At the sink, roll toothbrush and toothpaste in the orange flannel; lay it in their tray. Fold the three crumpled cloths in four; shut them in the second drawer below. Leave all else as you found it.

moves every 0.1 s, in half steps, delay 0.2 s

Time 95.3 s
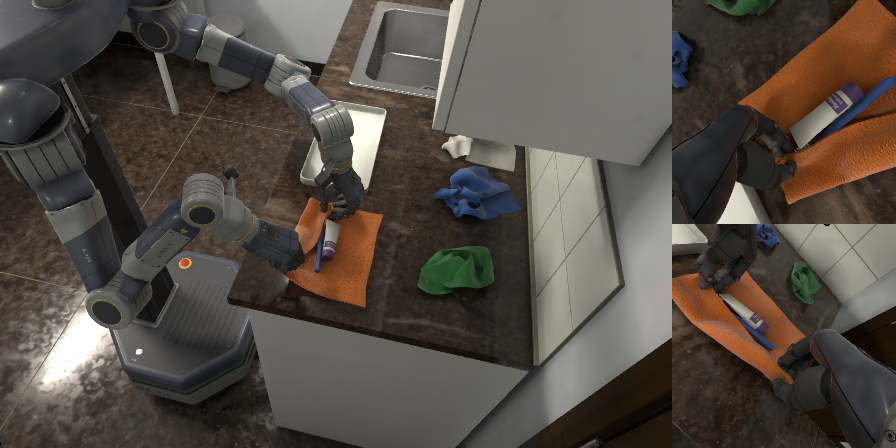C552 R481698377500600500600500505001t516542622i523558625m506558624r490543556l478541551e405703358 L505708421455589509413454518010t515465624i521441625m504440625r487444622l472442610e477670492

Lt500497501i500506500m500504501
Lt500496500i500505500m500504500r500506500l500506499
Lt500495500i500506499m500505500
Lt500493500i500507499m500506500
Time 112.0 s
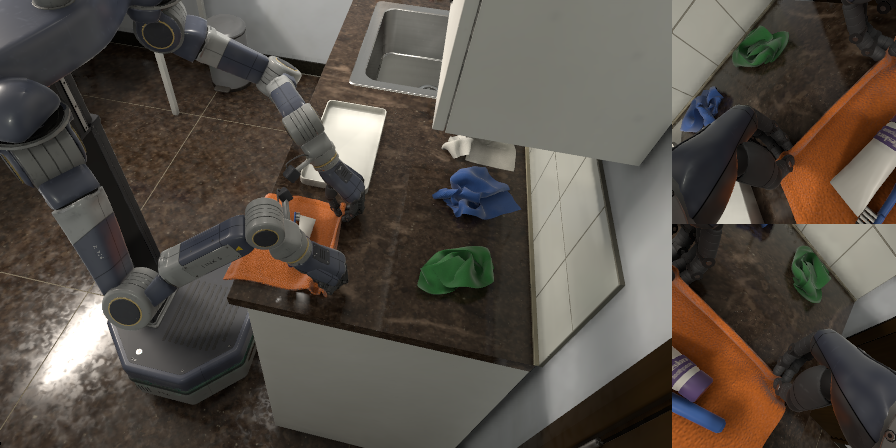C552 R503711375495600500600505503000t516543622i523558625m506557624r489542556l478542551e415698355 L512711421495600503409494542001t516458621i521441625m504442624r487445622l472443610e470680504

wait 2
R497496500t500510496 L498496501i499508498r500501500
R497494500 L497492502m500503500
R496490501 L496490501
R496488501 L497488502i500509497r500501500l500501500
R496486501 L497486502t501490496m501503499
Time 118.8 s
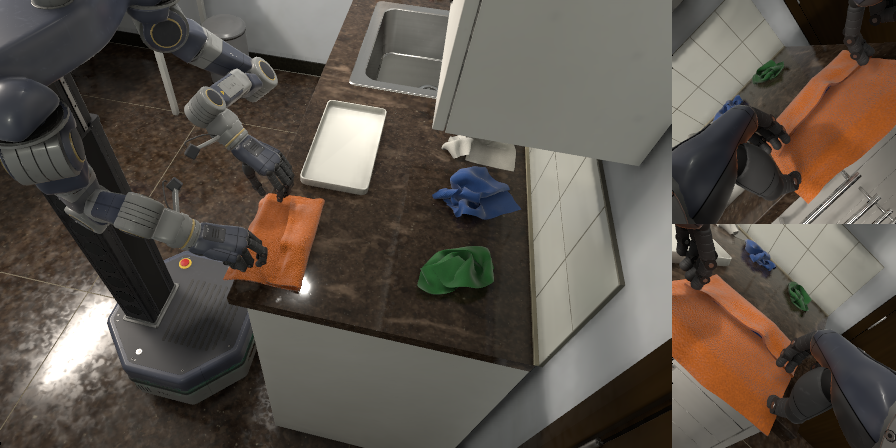C552 R462705383526596502596474506038t514520625i524574626m506574625r490540566l478539560e373706416 L470706431523597488414526544039t515480624i521426625m504426626r487426622l472424610e452691520

R497498500e488506471
Re489506473
Re489504473
Re491502474
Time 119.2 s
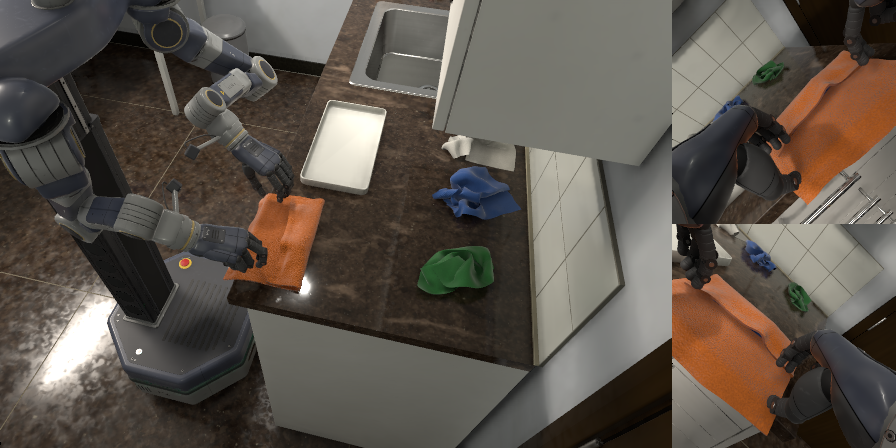C552 R462706383526596502596474506038t514520625i524574626m506574625r490540566l478539560e370707410 L471706430523597488414526544039t515480624i521426625m504426626r487426622l472424610e452691521

R493502500502500496500t501499500i500501500m500501500e478494494 L494500499499500496500t500501500i500499500m500499500r500499500l500499500
R481502505502498483500e447472536 L484502502493502485500
R475502507501498479500e432462549 L478502504489502483500
R482500503t500499500e455474520 L484498505493502490500
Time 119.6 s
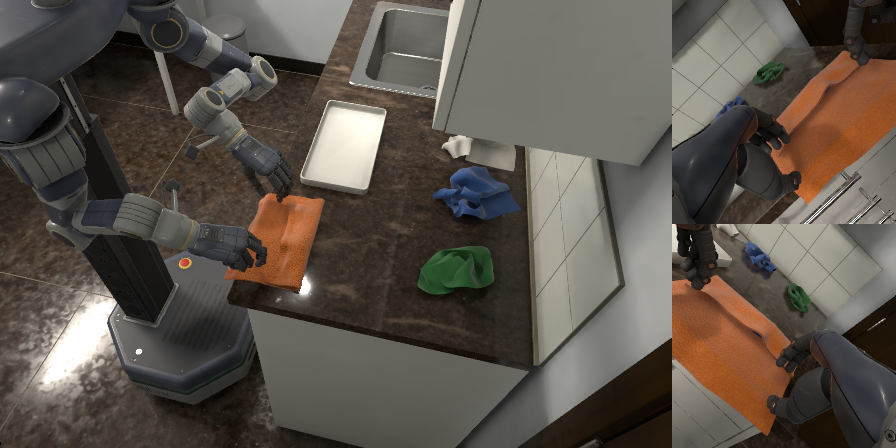C552 R462706383527596502596473506038t514520625i524574626m506574625r490540566l478539560e366707406 L471706430523596488414526544039t515480624i521426625m504426626r487426622l472424610e452691521

Re482494489
Re490502480 L500502497500500500500
R493502500501498492500i500501500m500501500 L496502498497500492500r500499500
R479502506501496482500i500500499m501500500 L482502503492502483500
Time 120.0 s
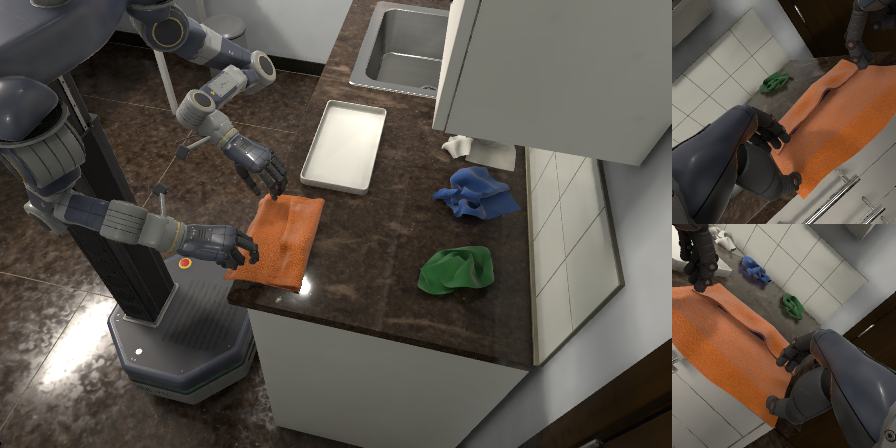C552 R459706384536593503593463507040t515519625i524574626m506575625r490540566l478539560e356702410 L468706431532593482418536544041t515481624i521425625m504425626r487425622l472423610e451689524

R472502509502496476500t500499500i500501500m500501500 L475502507489502479500t500501500i500499500m500499500l500499500
R473502508502498476500 L476502505489504479500
R480504503501498479500t500498500m500501500 L482504503491504482500t500502500i500499500m500499500r500499500l500498500
R486504501501498484500t500499500i500501500m500501500 L488504501493502488500
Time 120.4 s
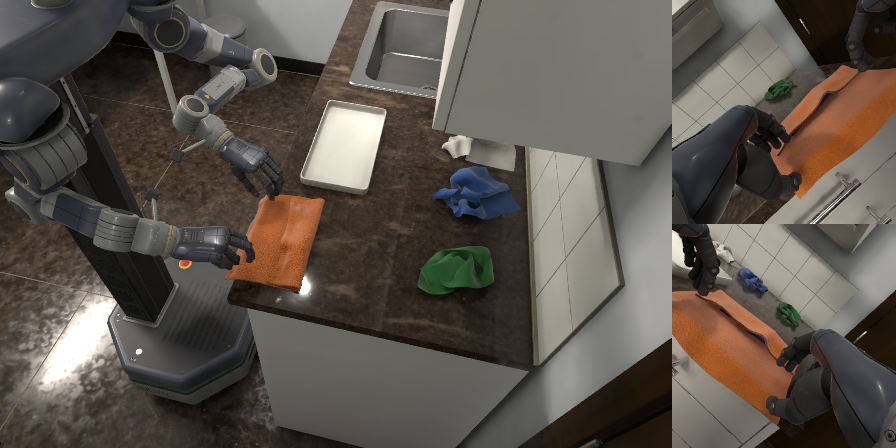C552 R456706385547588505588453508041t515519625i524575625m507575625r490540566l478539560e346694414 L465706431541588477423547542041t515481624i521425626m504425626r487424622l472423610e452688527

R492502499500500490500e475480494 L493502500497500492500
R496500501
hold
hold
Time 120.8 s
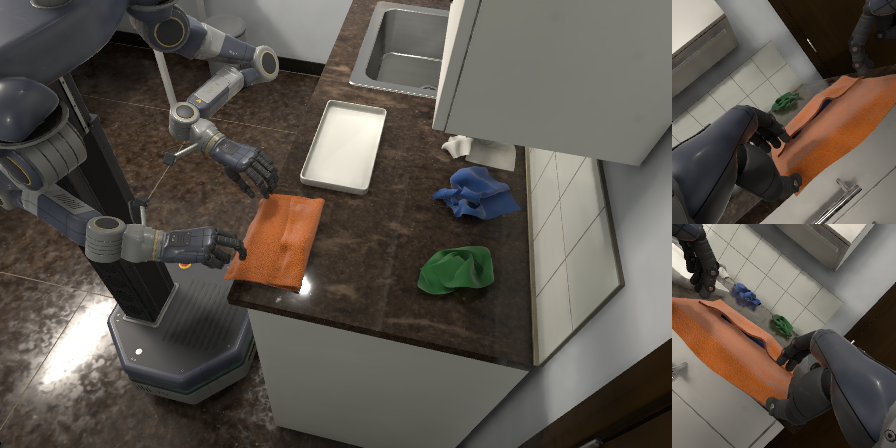C552 R453707385557582506582443509044t515518625i524576626m506576625r490540566l478539560e337687415 L463707431550582472429557541044t515483624i521424626m504424626r487423622l472421610e453686528

hold
R498502501500500497500t500499500 L497502500499500498500t500501500i500498500m500498500r500498500l500499500
R498508501501500494500i500501500m500501500 L497508500t500503500i500497500m500497500r500497500l500498500
R497512502502498493500 L499512498499500498500
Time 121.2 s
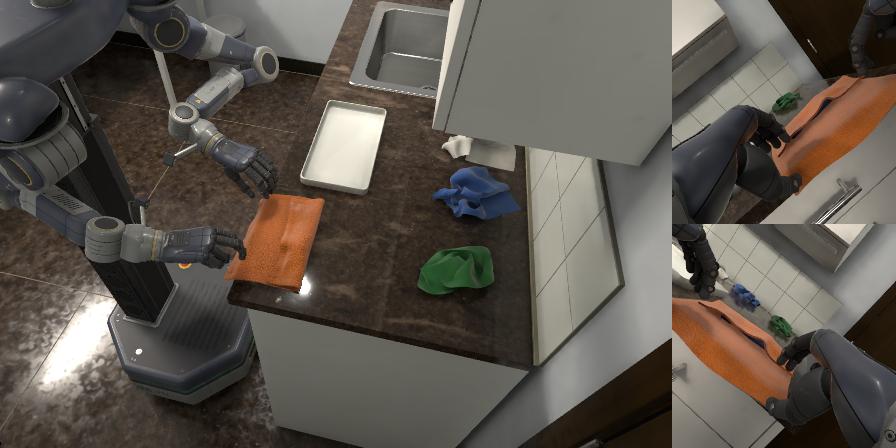C552 R453706385558582506581442509044t515518625i524577626m506576625r490540566l478539560e337686415 L463707431550582472429557541044t515483624i521424626m504424626r487423622l472421610e453686528

R497514502502498493500t500498500i500501500m500502500 L499514498499502498500t500503500i500497500m500497500r500497500l500497500
R498514504501500492500m500501500 L499514498498502497500
R498516504501500492500i500501500m500501500 L499514498t500502500i500497500m500498500r500498500l500497500
R498516504501500492500 L499516498499500498500
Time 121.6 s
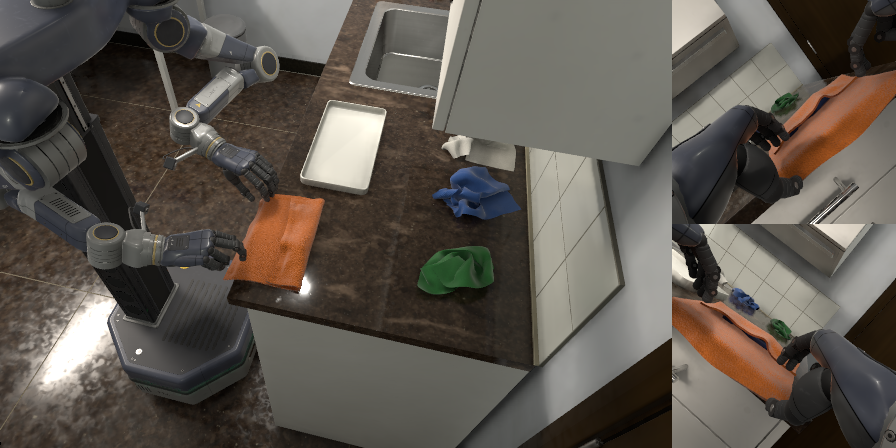C552 R453709386562578507578438509046t515516625i524577626m506578625r490540566l478539560e335685414 L463709431551581470430559541050t515486624i521420626m504420626r487420622l472418610e453685528

R498516504501500492500t500499500i500502500m500501500 L498516497499500498500t500503500i500498500m500498500r501498500l500498500
R498514504501500492500 L498514497500500497500e507500492
R497512502500500493500t500498500m500501500 L500512497498500497500t501503500i500498500m500497500r500497500l501498500e514496489
R497510502499500496500t500499500m500501500 L502510499e511496492
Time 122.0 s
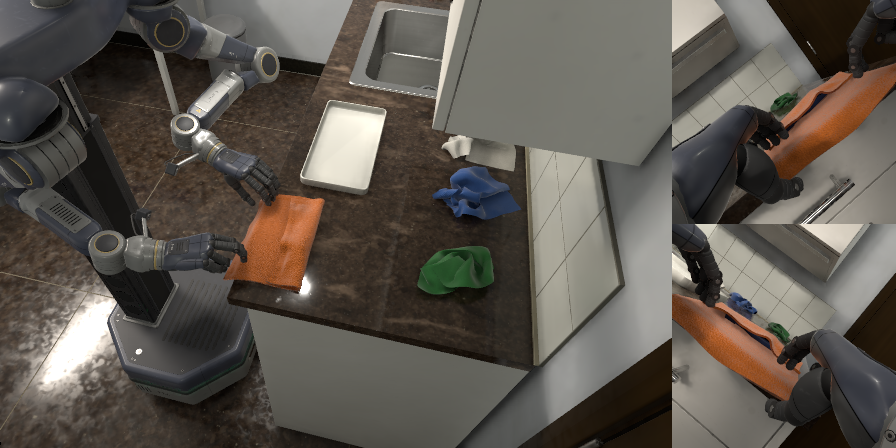C552 R453713387567574508574433508049t515515625i524579626m506579625r490540566l478539560e334684415 L463713431552580469431560540055t514488624i521418625m504418626r488418622l472415610e453686528

R500508503500500497500t500499500i500501500m500501500 L502506499i500498500e504498495
R502504503 L502502496t500501500
R507502502m500501500 L506502495r500499500l500499500
R511500502 L511502494
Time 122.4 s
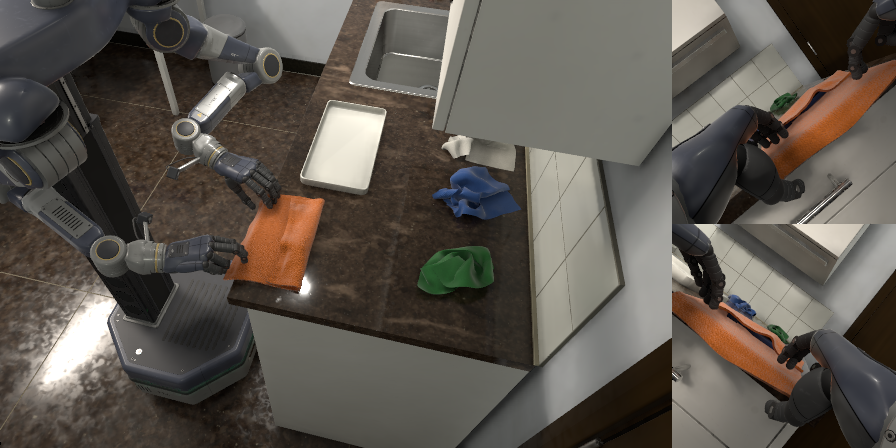C552 R453715387569572508572431508051t515514625i524580626m506580625r490540566l478539560e335684417 L464715430553579469432562539059t515490624i521416626m504416626r487415622l473413610e455685526

R514500499t500499500 L515502493t500501500m500499500
R516500498e507516482 L515500493
R516500498i500501500e507516482 L515500493i500499500
R512500499 L511500494
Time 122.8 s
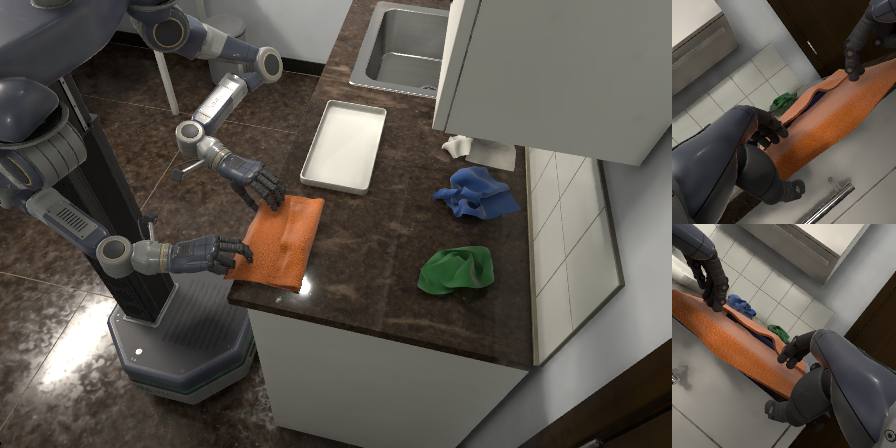C552 R456715388569572508572431508051t515514625i524580626m506580625r490540566l478539560e337686416 L466715429553579469432562539060t515491624i521416626m504416626r487415622l473412610e456685526

R507500500t500501500i500499500m500499500 L506498498t500499500i499500500r500503500l500503500
R503500500t501506499i500496499m500497499l501500499 Lt500494500i500503500m501502500r500506500l500507500
R500498500t500503500i500497500m500497500l501500500 Lt500497500i500503500m500504500r500503500l500501500
R497496500t500503500m500498500 L498496501t500496500i500505500m500505500r500502500l500502499
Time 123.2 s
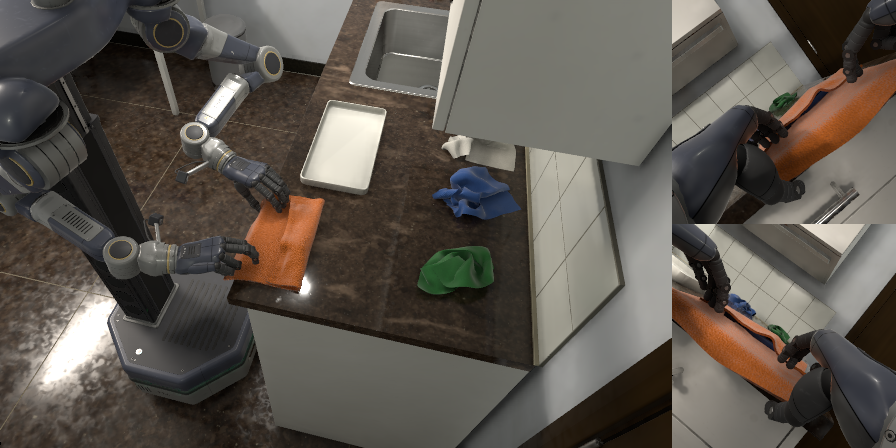C552 R459715387569572508572431508051t515513625i524580626m506580625r490540566l478539560e338689413 L469715428553579469432561539061t515491624i521415625m504415626r487416622l473415610e456684526

R496496498t500508499i500497500m500496500r500501498l500501498 L496494501t500496500i500502500m500502500r500503500l500503499
R494496499t500501500i500499500m500499500r500500501l500501500 L494494502t500498500i500503500m500503500l500501500
R494494499t500505500i500496500m500497500r500500499 L494494502t500498500r500506500l499505500
R494494499t500501500m500497500r500500501l500499501 L495494504t500493499i500505499m500504499r500505500l500505500
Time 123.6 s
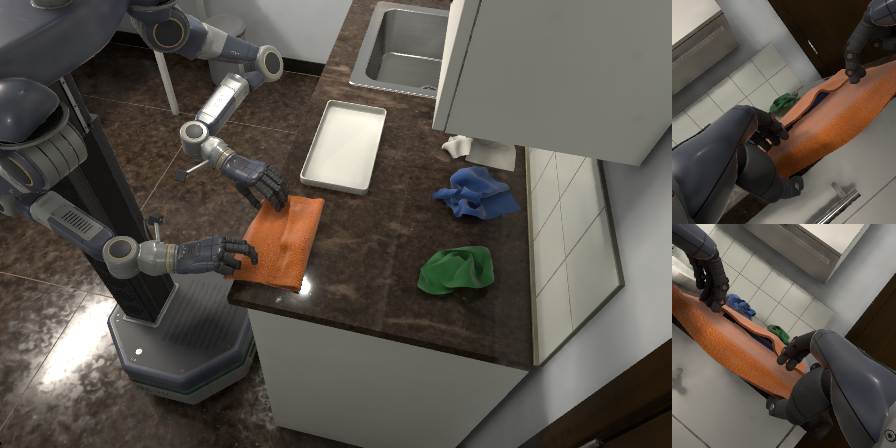C552 R459715387569572508572431508040t515520624i524576625m506576625r490541565l479539558e338689413 L469715428553579469432562539051t515486624i521419626m504419626r487421622l473419609e456684526

R494496499t500504500i500495500m500495500 L494494505t500496500i500505500m500506500r500505500l500504500
R494496499t500503500i500495500m500495500r500500501 L492494503t500496500i500505500r500503500l500504500
R492496499t500503500i500495500m500495500 L494496502t500497500i500504500m500505500r500505500l500505500
R492496499t500503500i500495500m500495500 L492496503t500496500i500505500m500506500
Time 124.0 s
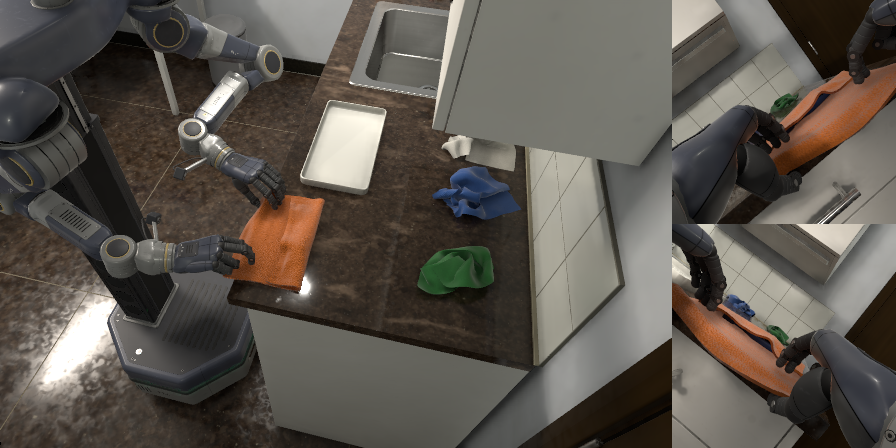C552 R458714387569572508572431508034t515523624i524572625m506572625r490540565l478539559e337688413 L468714429553579469432562539041t515481624i521425625m504425625r487427622l473423609e456684527

R493496498t500503500i500495500m500495500 L492496503t500493500i500505500m500506500r500505500l500505500
R492496499t500503500i500495500m500495500 L492496503t499497500i500504500m500505500r500505500l500505500
R492496499t500504500i500495500m500495500 L491496504t499493500i500505500m500506500r500505500l500505500
R492496499t500504500i500495500m500495500 L489496506t500496500i500504500m500506500r500505500l500505500
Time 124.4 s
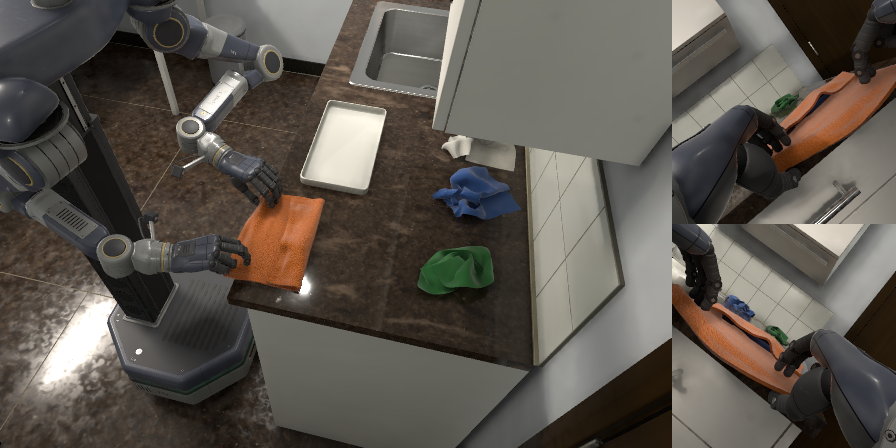C552 R457713387569572508572431508024t515526624i524566625m506566625r490540566l478539559e336687414 L467713430553579469432562539029t516476624i521430625m504432626r487432622l472430609e456684527

R490496500t500504500i500495500m500495500 L491496504t500493500i500508500m500506500r500505500l500505500
R490496500t500504500i500495500m500495500 L490496503t500496500i500505500m500506500r500505500l500505500
R493496500t500504500i500494500m500495500 L491498502t500496500i500505500m500506500r500506500l500505500
Rt500504500i500494500m500495500 L494498502t500496500i500505500m500506500r500506500l500505500
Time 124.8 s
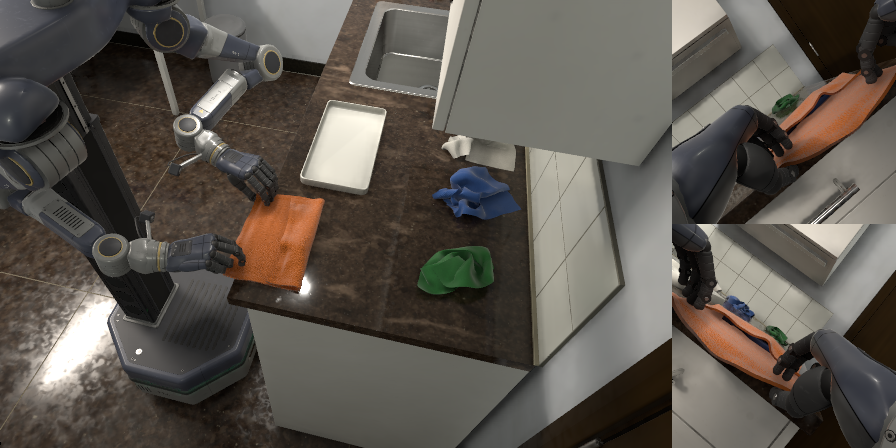C552 R455712387569572508572431508013t515531624i524560626m506559625r490540566l478539559e335685415 L465712431553579469432562539016t515470624i521437625m504439626r487438622l472436609e456684527

R497498500t499504500i500494500m500495500 Lt500496500i500505500m500506500r500506500l500505500
Rt499504500i500494499m500495500 Lt500496500i500505500m500506500r500506500l500505500
R497500500t500504500i500494499m500495500 L497500500t500496500i500505500m500506499r500506500l500505500
Rt500505500i500495499m500494500 Lt500495500i500505500m500506499r500506500l500505500
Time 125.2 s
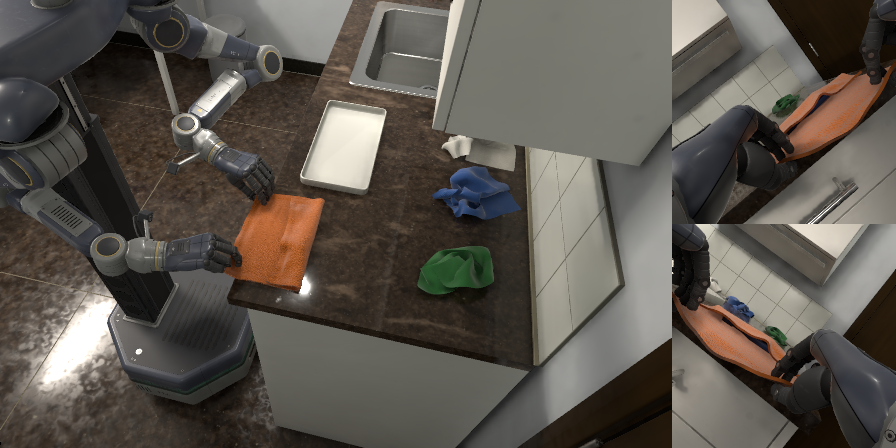C552 R455712387569572508572431508002t515536624i524553626m506553625r490540566l478539559e335685415 L464712431553579469432562539005t515465624i521443625m504446626r487446622l472442609e456684527

R497500500t500506500i499496499 Lt500495500i500506499m500505499l500506500
Lt500494500i500507499
Rt501511497i498495498m499493497r500500499 L498500501t500493499
Rt501518494i497491497m498490495r500500497l501501498 Lt500489497m501504498
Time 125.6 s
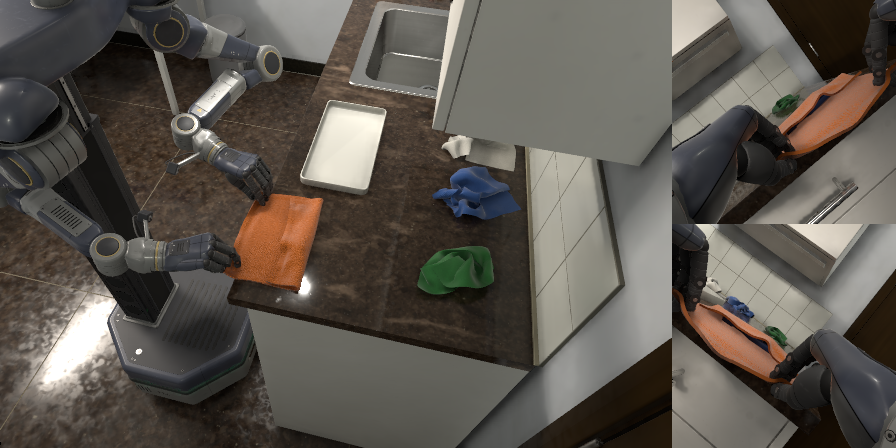C552 R454712387569572508572431508000t515536626i525549625m507551627r490540566l478539559e335684415 L464712431553579469432562539000t515463625i521447626m503450626r487452622l472449610e456684527

Rt502523491i496489495m498487493 Lt501482493i499510496m501506497
Rr500500497l501501497 Lt501477491i498513495m501508496
Rr500500497
Rl501500498
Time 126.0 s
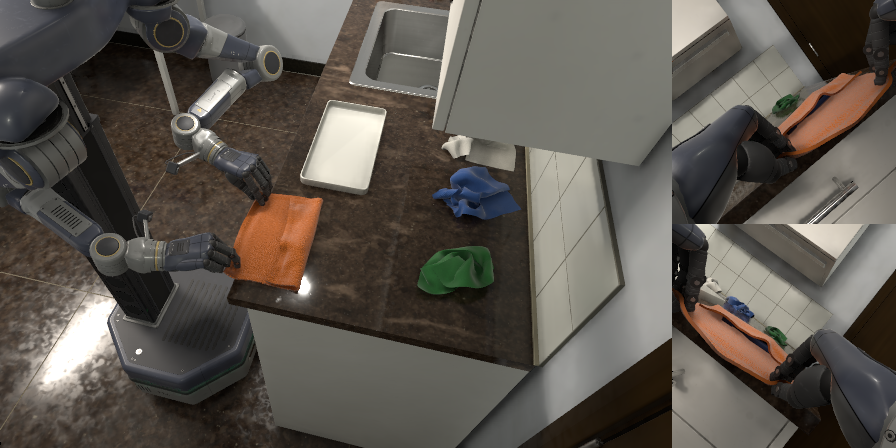C552 R454712387569572508572431508000t514536626i524548625m505550627r490540563l479540557e335684415 L464712431553579469432562539000t516462625i522447626m504451626r487452622l472451609e456684527

Rr500500497l500500498 Lm501507497
Rl500500498
R499500498r500501497l500500498 Lt502478492
Rr500501497l500501498
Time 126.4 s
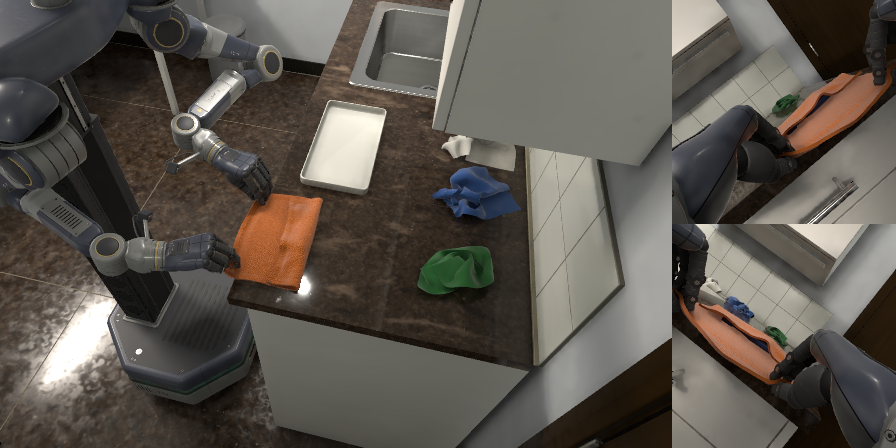C552 R454712387569572508572431508000t514537625i525549625m506550627r490540560l479540555e335684415 L464712431553579469432562539000t515462625i521447626m504451626r487452622l472451609e456684527

Rl500501498
Rr500501498
Rl500501499
Rr500501499l500501499 L499498498
R502496499500500503500r499502499 L500494497501500502500
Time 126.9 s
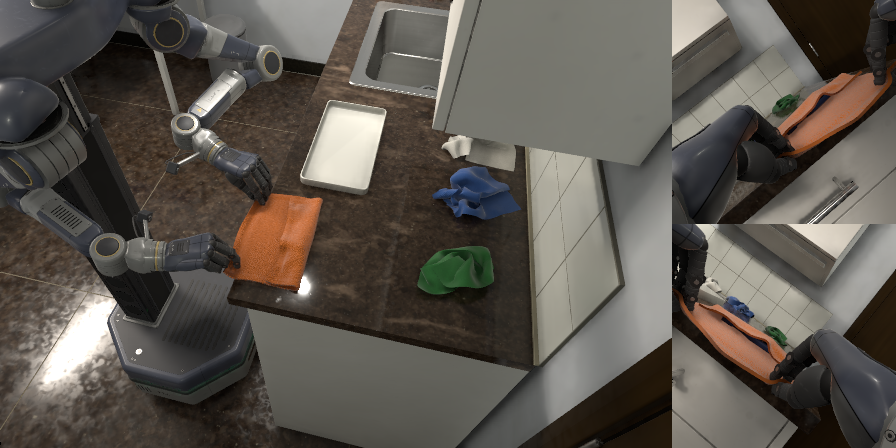C552 R454712387569572508572431508000t514537625i525549625m506550627r490541557l478541552e335685415 L464712431553579469432562539000t515462625i521447626m504451626r487452622l472451609e456684527

R504490499500500507500 L503490498502500503500
R504486499500500510500 L503488498505500506500
R506482498498500511500 L506484498505500506500
R509482498497500512500e507516480 L508482497503500508500
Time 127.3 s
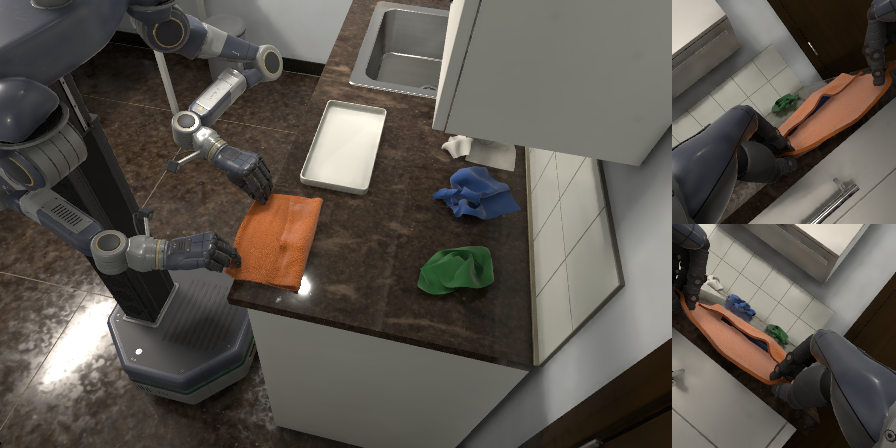C552 R455711387566575508574433508000t514537625i525549625m505550627r490543556l478542551e335685414 L464710431551580470431560540000t515462626i521447626m504451626r487452622l472451609e456684527

R510482500498500514500e518522484 L509482496506500511500
R513482497499500518500 L511482494507498512500
R516482495499500521500 L514482495508498514500
R519482495497502522500 L519482495511498517500
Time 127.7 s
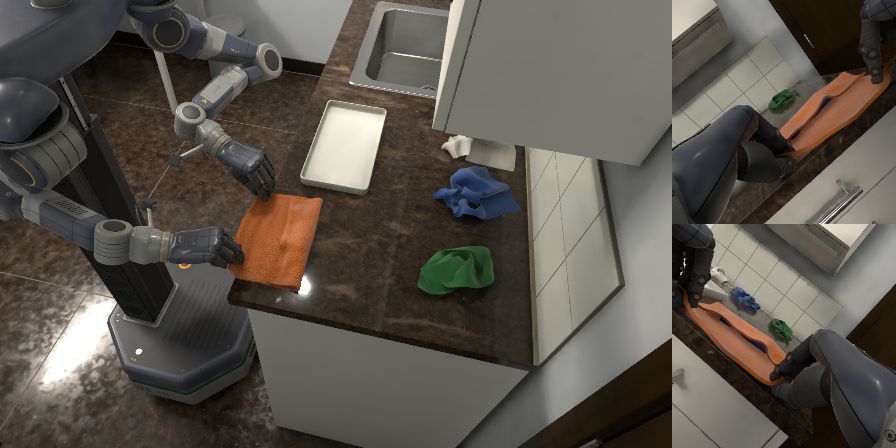C552 R457707386558581507581442509000t514537625i525548625m505550627r489543556l478542551e337689410 L466707430545585473426552542000t515462626i521448626m504452626r487452622l472451609e455684527

R522482493498502524500 L522482493512498519500
R521484491498502524500 L521484491511500517500
R521486491497502522500 L522486493509500516500
R522486493499502521500 L524486495508498514500
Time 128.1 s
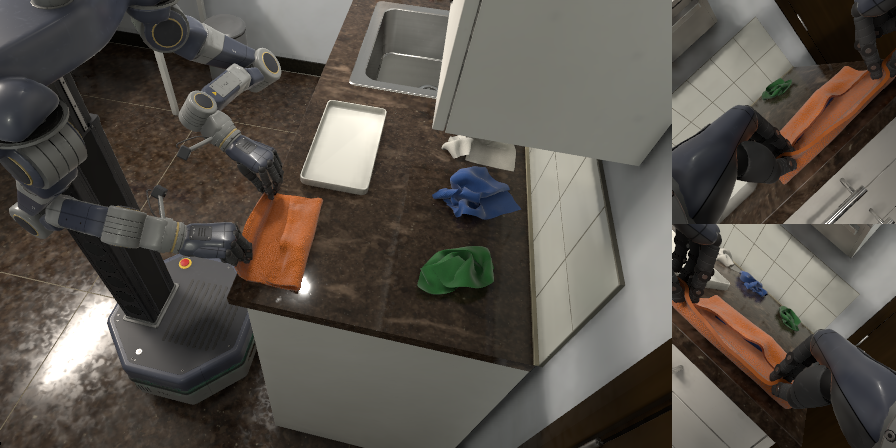C552 R461704385543590505590457509000t514537625i525548625m505549627r489543556l478542551e351700407 L470703429534592481419539545000t515462626i521448626m504452626r487452622l472451609e455687524

R524488495499502518500 L524488495507498512500
R524490495498502517500 L524488495507498512500
R524490495498502517500 L524490495507498512500
R522490493499500516500 L522490496506498511500
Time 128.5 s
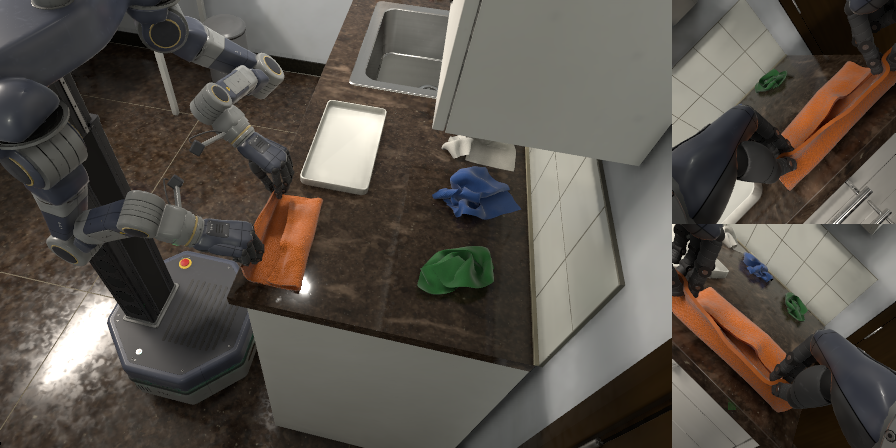C552 R466701383529596503595471508000t514537625i525548625m505549627r489543556l478542551e370710397 L476701428523596487415527546000t515462626i521448626m504452626r487452622l472451609e457688519

R524490495499500516500 L524492495504500509500
R524492495498502514500 L524494495504500509500
R524496495498502511500 L524496495506498511500
R524498495498500511500 L524496495504498509500
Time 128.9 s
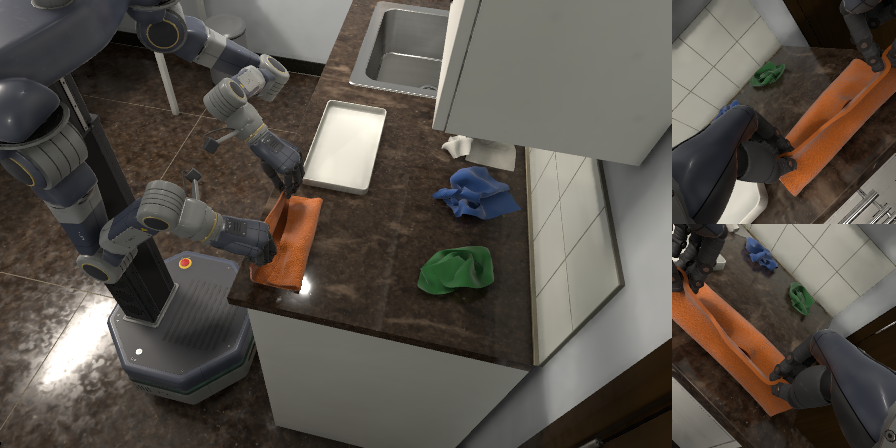C552 R472699382517599502598483508000t514537625i525548625m505549627r489543556l478542551e387712388 L481699427515599492413517547000t515462626i521448626m504452626r487452622l472451609e461686515

R526498495498500511500 L524496495504498509500
R526498495500502510500 L526498495504498509500e518482491
R525498493499502508500 L526498495503498508500
R525498493499502508500 L524498495505500506500
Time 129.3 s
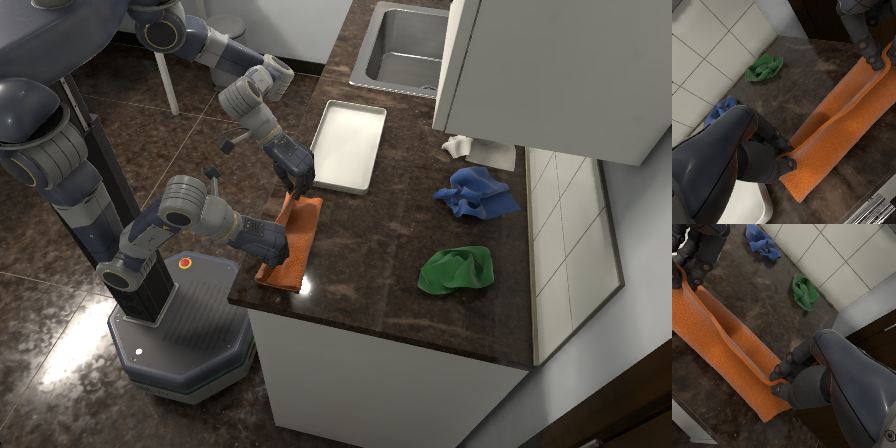C552 R477699381508600501599492507000t514537625i525548625m505549627r489543556l478542551e399711383 L486699425507600496412508546000t515462626i521448626m504452626r487452622l472451609e464684512

R525498496500500507500 L524498495505500506500
R525498496500500507500 L524498495502498506500
R524498495499500506500 L522500496502498506500
R524500495499500506500 L522500496502500506500
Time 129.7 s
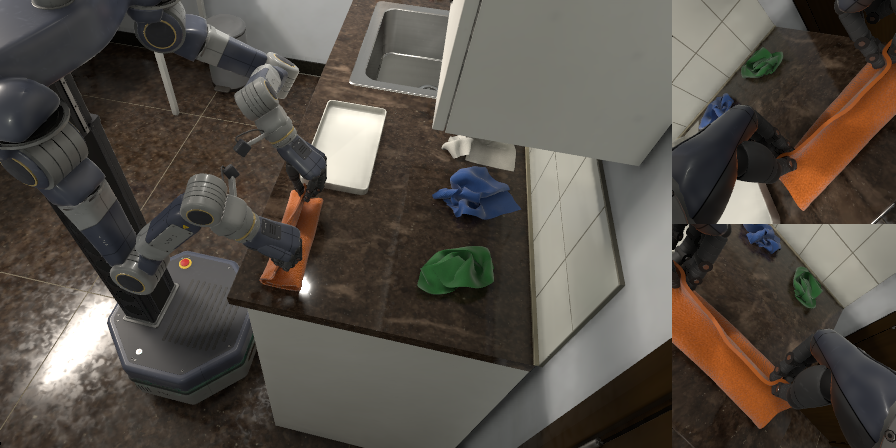C552 R483699380502600501600498506000t514537625i524548625m505549627r489543556l478542551e408708380 L492699424501600499411502546000t515462626i521448626m504452626r487452622l472451609e468680509

R524502495499500506500 L522502496504500505500
R524504495499500506500 L523504497502500503500
R524506495499500506500 L522506496502500503500
R522508496 L519508495502500503500
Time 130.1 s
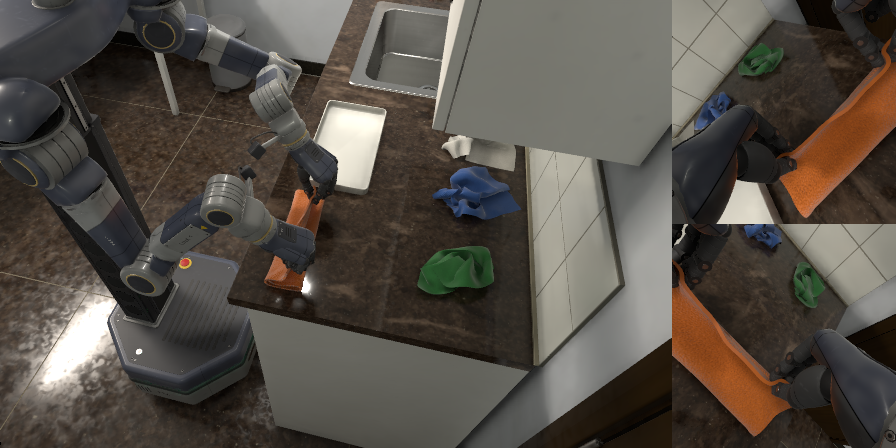C552 R489700378497600500600503506000t514537625i524548625m505549627r489543556l478542551e414706378 L497699423497600501411497545000t515462626i521448626m504452626r487452622l472451609e470678507

R518506497500500503500 L516506498501500504500
R512504496 L512504499
R506502498 L506504501
L501502502
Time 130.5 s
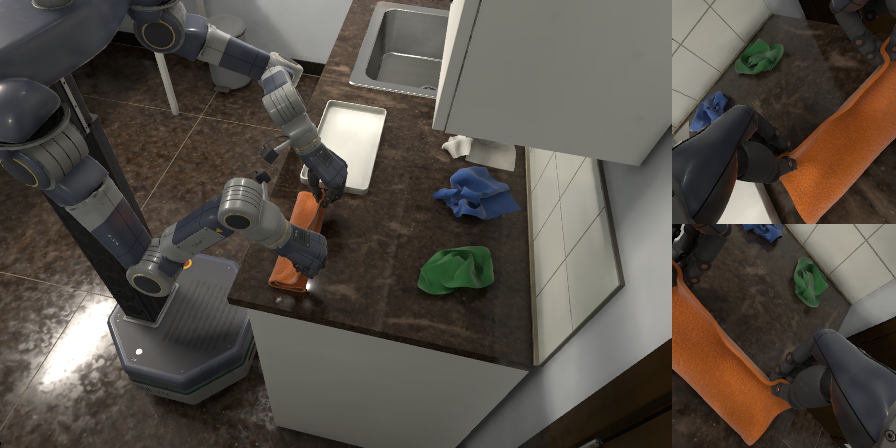C552 R494701377493600500600507506000t514537625i524548625m505549627r489543556l478542551e418704376 L502701422494600502411493545000t515462626i521448626m504452626r487452622l472451609e471677506

hold
hold
R502500499 L502498499
R506502498 L504500499
R509502498 L507502500e506490501
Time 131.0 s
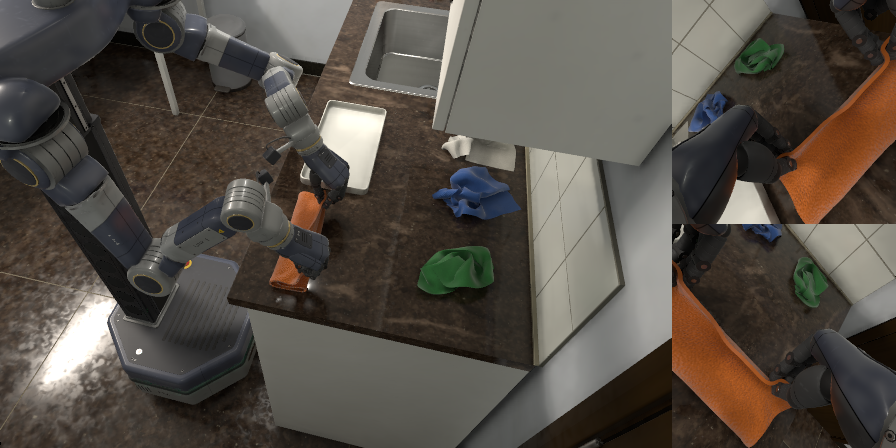C552 R494701377493600500600507506000t514537625i524548625m505549627r489543556l478542551e419704376 L502702422494600502411494545000t515462626i521448626m504452626r487452622l472451609e471677506

R509502498 L510502500e506490498
R509502498 L512502499
R510504497 L512504499
R510504497 L512504499
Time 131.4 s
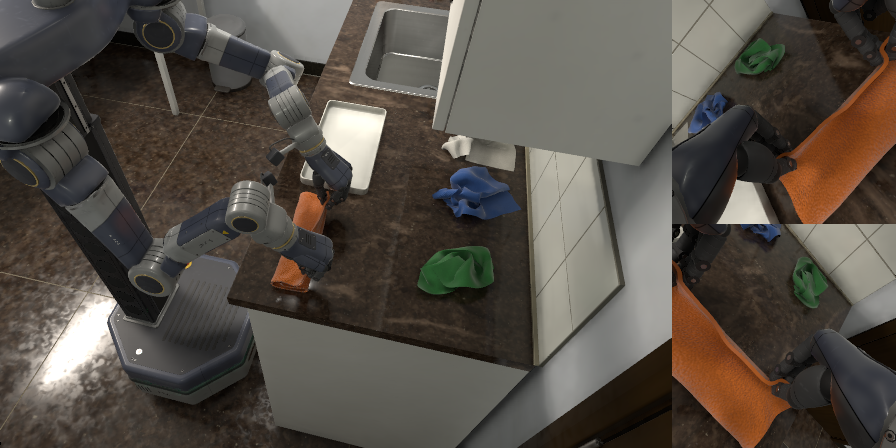C552 R496702377493600500600507506000t514537625i524548625m505549627r489543556l478542551e419703376 L504702422494600502411493545000t515462626i521448626m504452626r487452622l472451609e472676506

R510504497 L510504497
R509506498500500503500 L509506498501500502500
R509506498 L509506498502500503500
R509508498499500506500 L510508497504500505500
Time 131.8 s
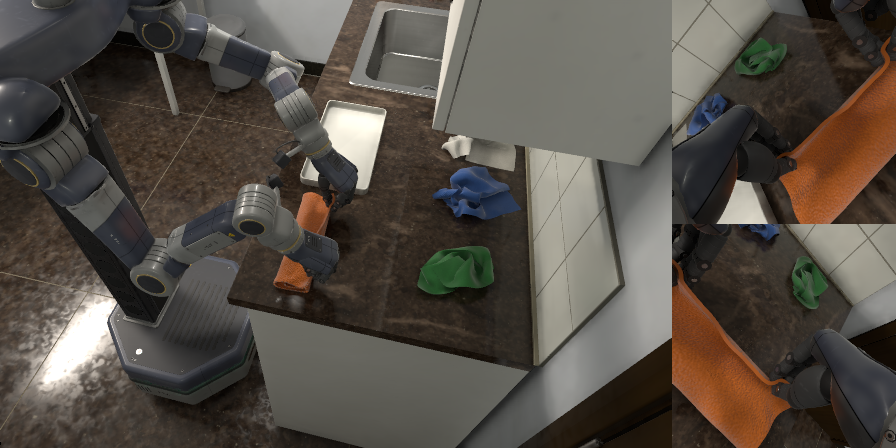C552 R499703376493600500600507506000t514537625i524548625m505549627r489543556l478542551e421702376 L507703421494600502411493545000t515462626i521448626m504452626r487452622l472451609e472676505

R508508497499500508500 L510508497505500506500
R508508497499500508500 L509508498503500508500
R509508498499500508500 L509508498503500508500
R507506500499500508500 L507506500502500506500
